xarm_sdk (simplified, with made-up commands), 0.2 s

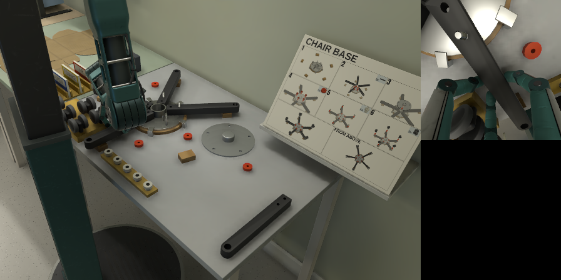R 135 183 820, 0 -5 -100, -71 -70 3, 34, tips 0 -21 150, 30 17 153, -17 10 150. Base. Camera -169 -935 1640, 41 67 -61, 87 -50 4
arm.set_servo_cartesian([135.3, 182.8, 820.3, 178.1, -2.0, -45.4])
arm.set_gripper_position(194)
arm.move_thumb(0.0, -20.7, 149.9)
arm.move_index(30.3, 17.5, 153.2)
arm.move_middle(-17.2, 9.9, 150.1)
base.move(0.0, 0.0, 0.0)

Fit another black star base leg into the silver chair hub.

arm.set_servo_cartesian([135.3, 182.8, 820.4, 178.1, -2.0, -45.4])
arm.set_gripper_position(190)
arm.move_thumb(0.0, -29.7, 152.0)
arm.move_index(24.3, 14.5, 151.2)
arm.move_middle(-24.2, 13.9, 151.1)
